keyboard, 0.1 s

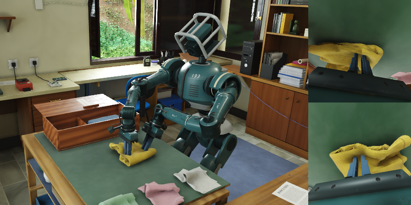R -105 721 1344, -1 100 -2, -57 1 82, 10. L -23 720 1400, -38 88 -28, 58 -2 -81, 11. Base. Camera 764, 1 32 95, 100 -3 0

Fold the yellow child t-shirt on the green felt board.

-
